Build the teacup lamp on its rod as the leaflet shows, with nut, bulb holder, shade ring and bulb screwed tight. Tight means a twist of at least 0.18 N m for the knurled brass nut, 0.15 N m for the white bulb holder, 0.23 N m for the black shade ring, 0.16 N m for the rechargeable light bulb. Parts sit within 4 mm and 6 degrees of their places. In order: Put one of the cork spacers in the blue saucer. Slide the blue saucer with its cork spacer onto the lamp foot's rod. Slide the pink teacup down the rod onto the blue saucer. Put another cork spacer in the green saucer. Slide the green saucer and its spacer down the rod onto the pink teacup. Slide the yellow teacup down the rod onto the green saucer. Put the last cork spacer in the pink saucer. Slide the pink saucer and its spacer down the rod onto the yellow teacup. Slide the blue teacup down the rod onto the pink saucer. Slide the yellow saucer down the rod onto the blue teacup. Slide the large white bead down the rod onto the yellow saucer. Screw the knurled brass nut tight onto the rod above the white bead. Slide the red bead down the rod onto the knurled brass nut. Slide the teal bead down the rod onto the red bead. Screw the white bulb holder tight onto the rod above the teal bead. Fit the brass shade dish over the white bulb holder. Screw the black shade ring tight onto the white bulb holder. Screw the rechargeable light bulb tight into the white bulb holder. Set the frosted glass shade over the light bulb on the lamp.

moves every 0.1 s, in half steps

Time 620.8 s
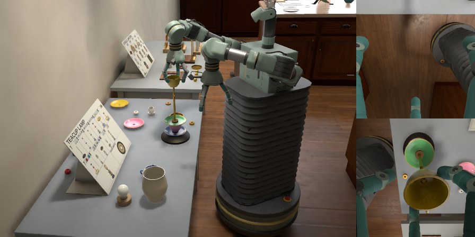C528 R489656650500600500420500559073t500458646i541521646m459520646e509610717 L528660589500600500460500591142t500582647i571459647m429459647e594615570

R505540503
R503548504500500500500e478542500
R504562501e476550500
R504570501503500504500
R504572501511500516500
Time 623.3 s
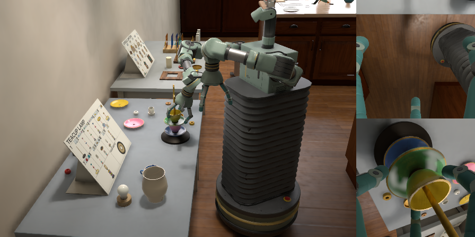C528 R490708650469592523426461555089t500447646i545526646m455526647e505636705 L528661589500600500460500591142t500582647i571459647m429459647e594615570

R500496502
Rm499500500
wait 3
R504474501
R509452496t500504500i496497500m504498500
R526438485500500498500t500512500i489494500m511494500
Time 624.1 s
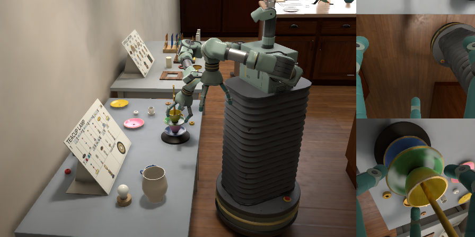C528 R490705650469592523426461555093t500446646i547527646m453527647e506633705 L528661589500600500460500591142t500582647i571459647m429459647e594615570

R546442472497500496500i489494500
R571450453495500493500t500512500i489494500m510494500
R588452446494500491500t500511500i490494500m510494500
R588438468494500489500t500504499i495497499m505497499
R574420503492500491500t500512497i484491496m517491495e508460511
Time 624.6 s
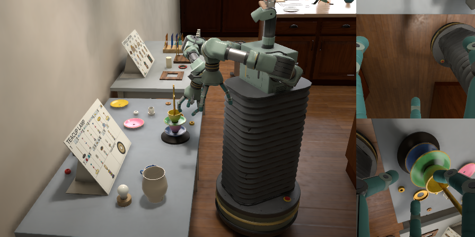C528 R504694641473594520424466556058t500463646i532519646m467519647e511626698 L528661589500600500460500591142t500582647i571459647m429459647e594615570

R547406548492500491500t500501500i499499500m501500500
R523404581495500493500t500510498i489493497m512493497
R507402598495500493500t500498502i504502502m496502502
R500408604497500492500
R497438610497500492500
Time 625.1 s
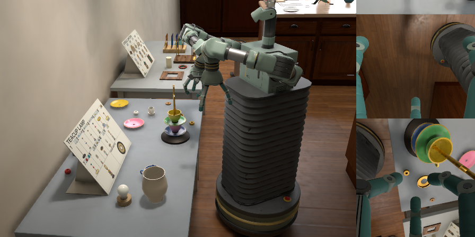C528 R510676653477596516423473557043t500469646i525514645m475514645e508614715 L528660589500600500460500591142t500582647i571459647m429459647e594615570

R492478617497500492500
R489520622497500492500
R485546622497502492500e459550621
R481562621497502492500
R479566620495500493500
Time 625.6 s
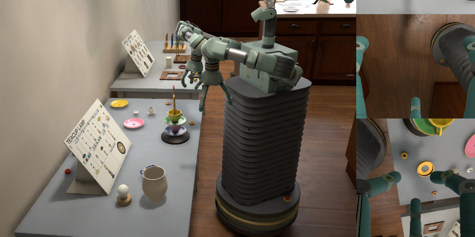C528 R507677680483598512421479558051t500466647i529517646m471517646e501618741 L528660589500600500460500591142t500582647i571459647m429459647e594615570

R476566618495500493500
R474566618495500495500
R472568617497500494500
R468568615497500494500
R463568614497500492500
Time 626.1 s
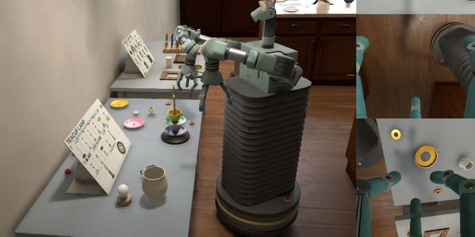C528 R501692705488599509420485559051t500466647i529517646m471517646e500630769 L528660589500600500460500591142t500582647i571459647m429459647e594615570

R459566613495500493500
R457566611495500493500
R455566610495500495500
R450566608497500494500
R448566609497500494500
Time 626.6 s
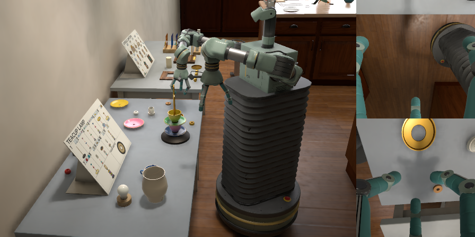C528 R491707729493600505420491559051t500466647i529517646m471517646e509642794 L528660590500600500460500591142t500582647i571459647m429459647e594615570

R444566606495502495500
R441566604495502495500
R442562598495500495500
R445556589497500494500
R453548576497500496500
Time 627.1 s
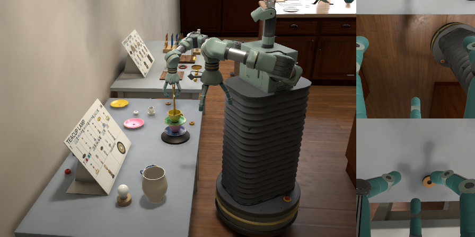C528 R479721750498600501420498559051t500466647i529517646m471517646e519649807 L528660590500600500460500591142t500582647i571459647m429459647e594615570

R460544562498500498500
R470542548498500498500
R478540536
R488528522
hold
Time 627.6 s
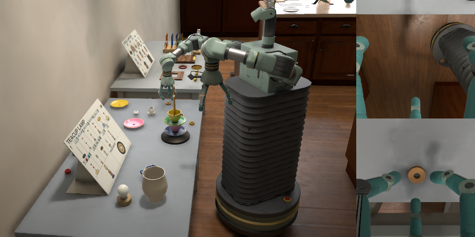C528 R472731760500600500420500560051t500466647i529517646m471517646e520653809 L528660590500600500460500591142t500582647i571459647m429459647e594615570

hold
hold
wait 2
R502496498
R501496494
hold
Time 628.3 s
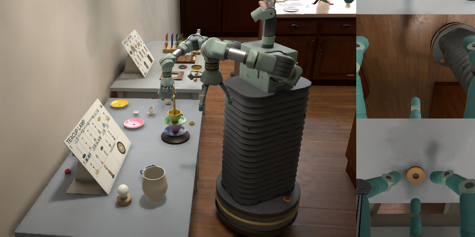C528 R472731760500600500420500560051t500466647i529517646m471517646e520653809 L528660590500600500460500591142t500582647i571459647m429459647e594615570

hold
hold
R504500499
R504514499
R504530499
R502536500
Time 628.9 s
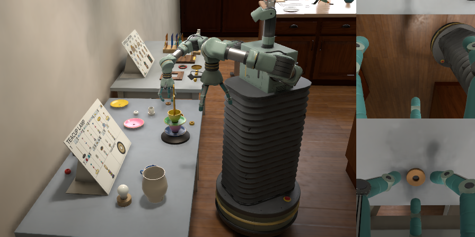C528 R472733760500600500420500560051t500466647i529517646m471517646e520654808 L528660590500600500460500591142t500582647i571459647m429459647e594615570

R502534500
R502524500
R502516500500500500500t500505499i497498500m503498500
R502508500t500513499i490494500m510494500
R502504500t500512500
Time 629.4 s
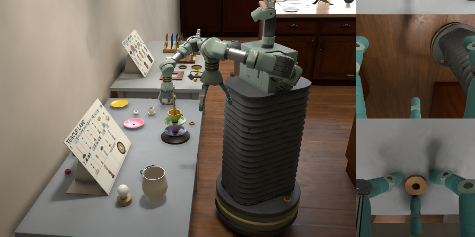C528 R472739760500600500420500560043t500471646i526515646m474515646e519656807 L528660590500600500460500591142t500582647i571459647m429459647e594615570

Rt500510500i490495500m510495500
Rt500501500i496498499m503498499
Rt500504498i493496497m507496497
Rt500507496i489494494m511494494
Ri490494495m510495495
hold
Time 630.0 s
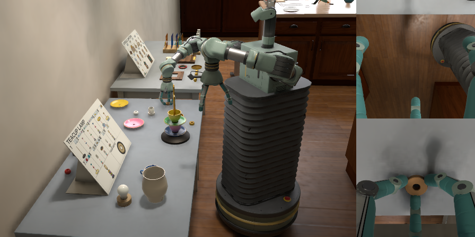C528 R472740760500600500420500560030t500478646i521512646m479512646e519656807 L528660590500600500460500591142t500582647i571459647m429459647e594615570

Rt500506497
hold
R504494501
R504484499
R502470502
R500460502
R499450508
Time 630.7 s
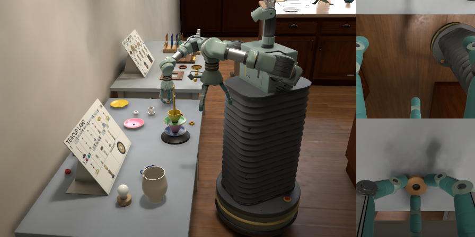C528 R472736761500600500420500560030t500478646i521511646m479512646e519655808 L528660590500600500460500591142t500582647i571459647m429459647e594615570

R497440519
R496434533
R496436543
R494442546
R496448545
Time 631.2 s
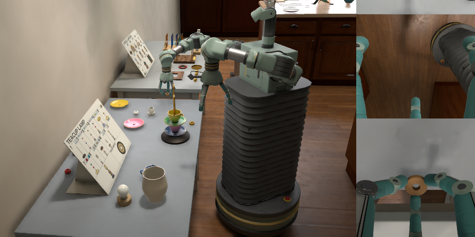C528 R471724767500600500420500560030t500478646i521511646m479512646e524651812 L528660590500600500460500591142t500582647i571459647m429459647e594615570

R496458535
hold
hold
hold
hold
hold
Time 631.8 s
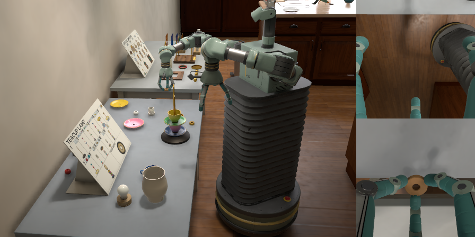C528 R470719772500600500420500560030t500478646i521511646m479512646e526650814 L528660590500600500460500591142t500582647i571459647m429459647e594615570

R504496499 B505504504
B515511511
B525518518
B534525525
B541532530
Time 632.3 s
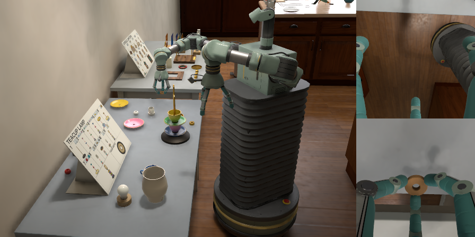C528 R461719754500600500417500556030t500478646i521511646m479512646e514650799 L527660576500600500455500589142t500582647i571459647m429459647e595616558

Ri490496496m508495497 B547536534
B549538537
B550538538
B548537536
B545534533
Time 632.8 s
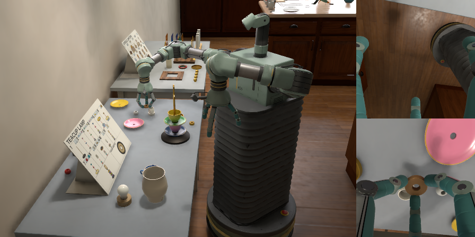C528 R440719703500600500410500544031t500478645i520512646m479511646e487650756 L530661535500600500444500583142t500582647i571459647m429459647e599615528

B539530529
B532524524
Ri491494496m510495496 B522517517
B512509509
hold
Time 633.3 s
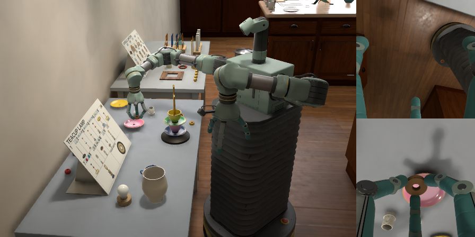C528 R432719672500600501407500537030t500478645i521512646m479511646e475650729 L535661511500600501437500578142t500582647i571459647m429459647e604615510

hold
hold
hold
hold
hold
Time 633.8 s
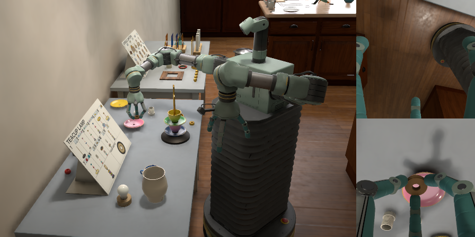C528 R431719674500600500407500537030t500478645i521511646m479511646e475650729 L534660512500600500437500578142t500582647i571459647m429459647e604615510

hold
hold
hold
hold
hold
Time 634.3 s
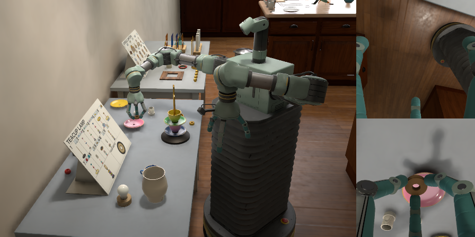C528 R432719674500600500407500537030t500478645i521511646m479511646e475650729 L534660512500600500437500578142t500582647i571459647m429459647e604615510

hold
R494508520
R485520539
R477532558
R475538564
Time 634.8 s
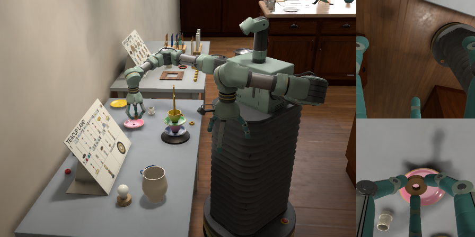C528 R429722679500600500407500537030t500478645i521511646m479511646e476651731 L534660512500600500437500578142t500582647i571459647m429459647e604615510

R475538560
R478536552
R485534539
R490532529
R495522518
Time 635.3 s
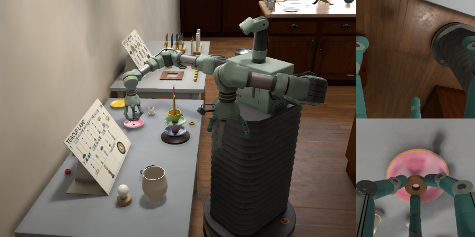C528 R424731689500600500407500537030t500478645i521511646m479511646e477653733 L534660512500600500437500578142t500582647i571459647m429459647e604615510

hold
hold
hold
hold
R502508500
R502520500
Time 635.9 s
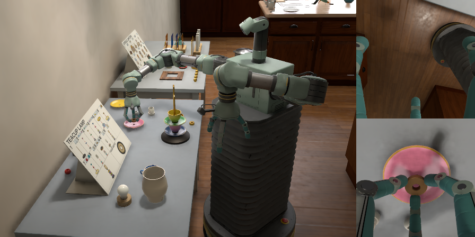C528 R424733690500600500407500537030t500478645i521511646m479511646e477654732 L534660512500600500437500578142t500582647i571459647m429459647e604615510

R502526500
R500522500
R502514500
R502508498
hold
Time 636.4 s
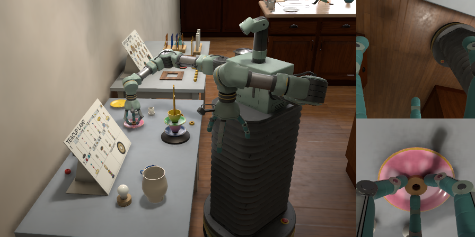C528 R424738690500600500407500537030t500478645i521511646m479511646e476655731 L534660512500600500437500578142t500582647i571459647m429459647e604615510

R502500500t500504499i493496497m508497497
R502500500t500501499i498499499m503499499
Rt500499500i501500500m499500500
Rt500498500i502501500m498501500
Rt500497500i503502500m497502500
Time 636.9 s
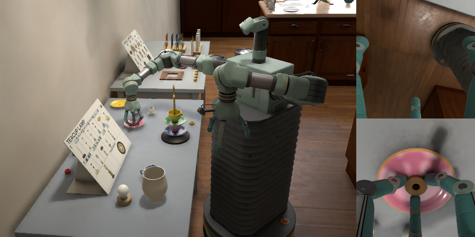C528 R424738690500600500407500537034t500476646i522512646m478512646e476655731 L534660512500600500437500578142t500582647i571459647m429459647e604615510

Rt500496500i503502500m496502500
Ri503502500m496502500
hold
Rm497502500
Ri501501500
Ri501501500
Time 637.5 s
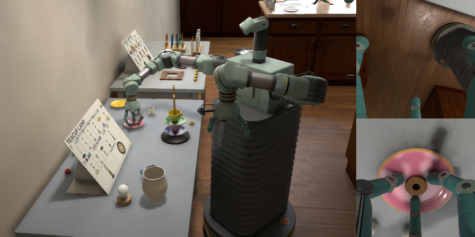C528 R424738690500600500407500537043t500472646i526514646m473515646e476655731 L534660512500600500437500578142t500582647i571459647m429459647e604615510

Rm501500500
hold
Rm501499500
hold
R504484500
R504460500
R514444495500500502500t500490501i507504501m493505501
R531442489502500504500t500481501i515509501m485509501
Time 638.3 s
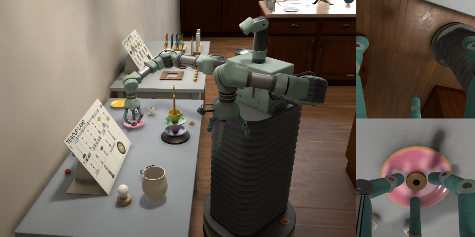C528 R424734690500600500407500537045t500470646i527515646m473515646e477654733 L534660512500600500437500578142t500582647i571459647m429459647e604615510

R546458482t500474501i521513501m479513501
R550480480502500504500t500473500i524514500m476514500
R542498483t500471500i525514500m475515500
R525502490t500472499i525514499m475515499
Rt500484500i518510499
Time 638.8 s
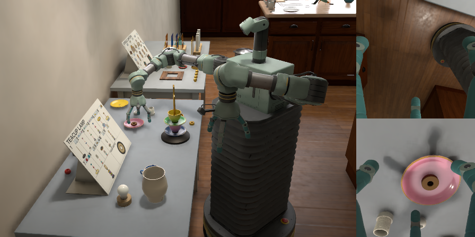C528 R432730687497600501407497537127t500427647i562535648m438535648e481654737 L534660512500600500437500578142t500582647i571459647m429459647e604615510

Rt500491500
Rt500497500
hold
R504500500
R504514500
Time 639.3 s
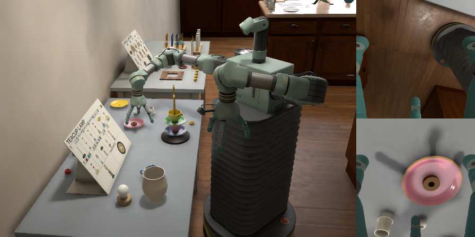C528 R432730687497600501407497537142t500418647i571541647m429541646e481654737 L534660512500600500437500578142t500582647i571459647m429459647e604615510

R504530500
R502536500
R502534500
R502524500
R502516498t500505500i496498500m504498500
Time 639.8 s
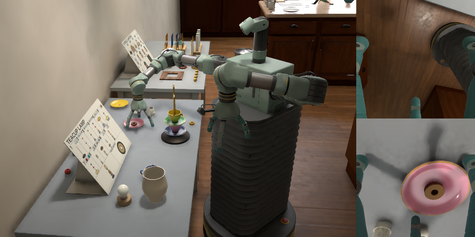C528 R432737687498600501407497537142t500418647i571541647m429541646e480655735 L534660512500600500437500578142t500582647i571459647m429459647e604615510

R502510498t500512500i489494500m511494500
Rt500511500m511494500
Rt500509499i494497500m501500500
Rt500497501i497499502m504499502
Rt500498501i492497503m509496503
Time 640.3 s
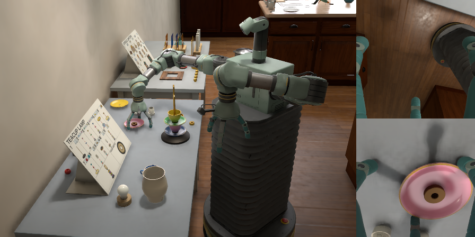C528 R432739687498600501407497537131t500431647i565536646m433537646e479655735 L534660512500600500437500578142t500582647i571459647m429459647e604615510

Rm510495503
Rt500504500i490496502m511495502
hold
Rt500502500m511496502
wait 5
R504486500
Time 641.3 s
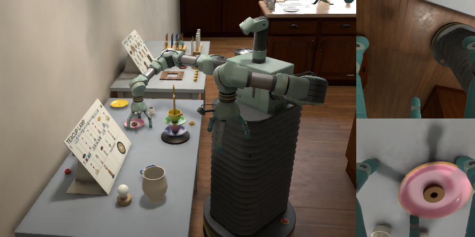C528 R432739687497600501407497537129t500431648i565534647m435535646e479655735 L534660512500600500437500578142t500582647i571459647m429459647e604615510

R504472500
R504454498500504500500
R508440495500508500500
R517424485500518500500
R528408476500528500500
